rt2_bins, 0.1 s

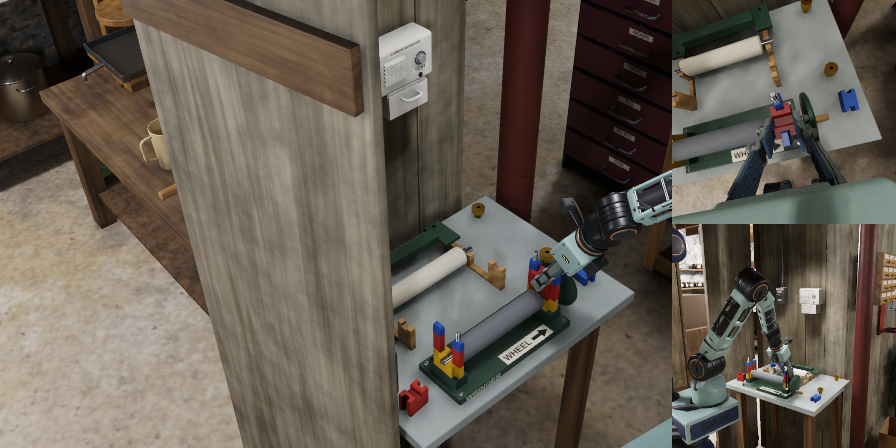R 478 -5 880, 48 7 -88, 14 -99 0, 29. Base. Camera -433 871 2114, 69 -32 -65, -48 -87 -8

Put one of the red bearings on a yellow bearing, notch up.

0 128 128 128 128 128 128 255 128 128 128
